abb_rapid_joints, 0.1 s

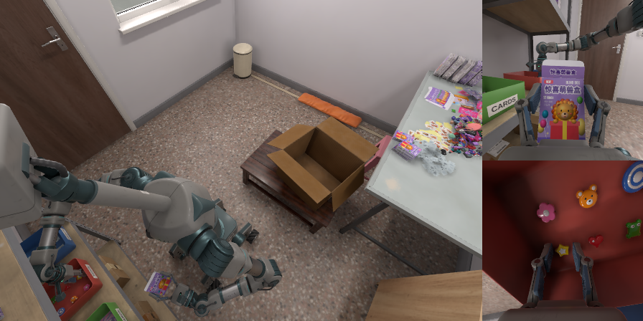R joints 96 51 -91 95 -100 79 -27, 569 -282 584, 0 0 -100, 95 -31 0, 36. L joints -7 33 -16 126 -46 45 -109, 326 60 676, 29 -92 27, -95 -30 1, 71. Torso joints 110. Base. Camera 121 370 1682, -43 -36 -83, -63 77 -1
T_ROB_R: MoveAbsJ [96.2,50.9,-91.0,94.9,-100.5,78.7,-27.0], vmax, fine, tool0;
T_ROB_R: g_MoveTo 35.6;
T_ROB_L: MoveAbsJ [-7.1,33.1,-16.2,126.0,-45.9,44.6,-109.0], vmax, fine, tool0;
T_ROB_L: g_MoveTo 71.3;
Set_torso [109.6];
Set_base [0.0,0.0,0.0];

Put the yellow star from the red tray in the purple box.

T_ROB_R: MoveAbsJ [96.3,50.7,-90.9,94.7,-100.4,78.7,-27.1], vmax, fine, tool0;
T_ROB_R: g_MoveTo 21.6;
T_ROB_L: g_MoveTo 65.9;
Set_base [0.1,-0.1,0.0];
